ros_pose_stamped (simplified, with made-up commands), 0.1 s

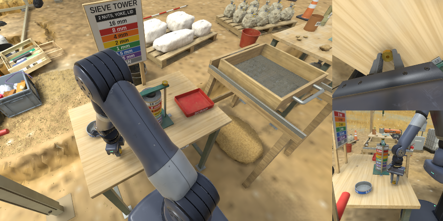R 455 107 30, -1 -1 -100, 88 -48 0, 27. Base. Camera 7 112 779, 55 -35 -76, -54 -84 0
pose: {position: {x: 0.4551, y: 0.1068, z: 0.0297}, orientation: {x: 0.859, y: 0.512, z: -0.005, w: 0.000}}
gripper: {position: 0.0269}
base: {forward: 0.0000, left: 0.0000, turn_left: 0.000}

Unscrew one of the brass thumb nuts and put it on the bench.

pose: {position: {x: 0.4550, y: 0.1079, z: 0.0160}, orientation: {x: 0.863, y: 0.505, z: -0.004, w: -0.001}}
gripper: {position: 0.0000}
